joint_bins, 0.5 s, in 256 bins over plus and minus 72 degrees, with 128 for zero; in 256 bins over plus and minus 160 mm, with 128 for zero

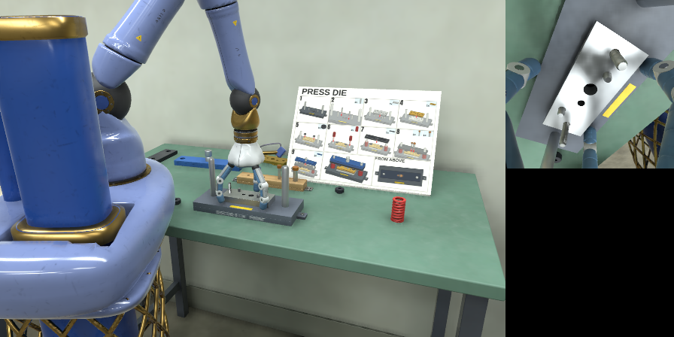R joints 74 31 9 135 -19 16 153, 185 -289 40, -2 1 -100, -93 37 2, 116, tips 0 -66 146, 57 34 146, -57 33 146. Torso joints 584. Base. Camera -790 -335 469, 94 3 -34, 2 -100 -3

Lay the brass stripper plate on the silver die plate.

133 120 132 130 132 134 123 172 128 136 128 120 123 128 135 124 128 128 128 128 128
